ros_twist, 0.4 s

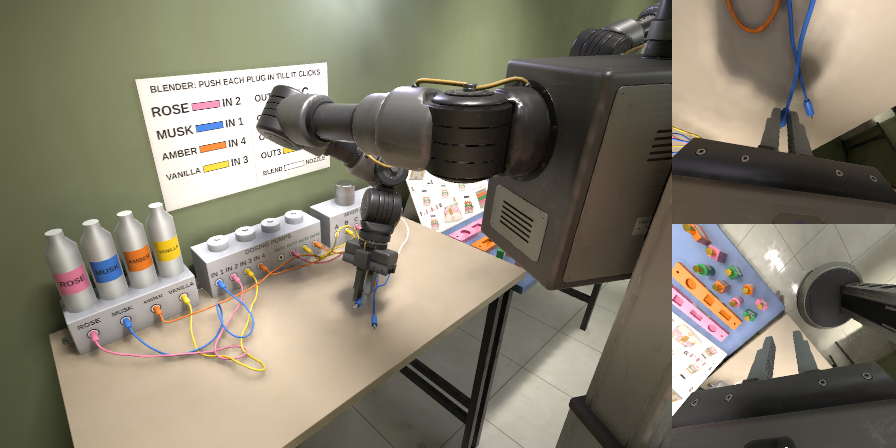R 374 -168 249, 0 0 -100, -100 -2 0, 26. L 290 338 48, -24 26 -93, -73 -68 0, 12. Camera -393 519 590, 88 -16 -45, -19 -98 -2

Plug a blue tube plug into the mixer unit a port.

right_twist: {linear: {x: 0.000, y: -0.001, z: 0.000}, angular: {x: 0.00, y: 0.00, z: 0.00}}
right_gripper: {position: 0.026}
left_twist: {linear: {x: 0.199, y: -0.084, z: 0.149}, angular: {x: 0.02, y: 0.00, z: -1.34}}
left_gripper: {position: 0.000}
